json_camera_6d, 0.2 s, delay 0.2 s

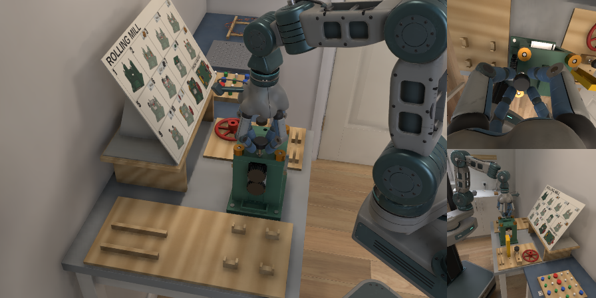R 85 -19 1051, 1 77 64, 76 -42 50, 37, tips 0 -28 157, 29 0 158, 0 29 158, -27 0 158. Base. Camera 849, 0 -77 -63
{"arm": {"position": [0.085, -0.019, 1.051], "rotation": [-0.655, -0.478, 0.585, 0.755, -0.422, 0.502], "gripper": 0.037, "thumb": [0.000, -0.028, 0.157], "index": [0.029, 0.000, 0.158], "middle": [0.000, 0.029, 0.158], "ring": [-0.027, 0.000, 0.158]}, "base": [0.000, 0.000, 0.000]}

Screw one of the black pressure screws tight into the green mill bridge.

{"arm": {"position": [0.085, -0.020, 1.052], "rotation": [-0.991, 0.082, -0.102, -0.131, -0.638, 0.759], "gripper": 0.039, "thumb": [0.000, -0.029, 0.157], "index": [0.029, 0.000, 0.157], "middle": [0.000, 0.028, 0.158], "ring": [-0.028, 0.000, 0.158]}, "base": [0.000, 0.000, 0.000]}
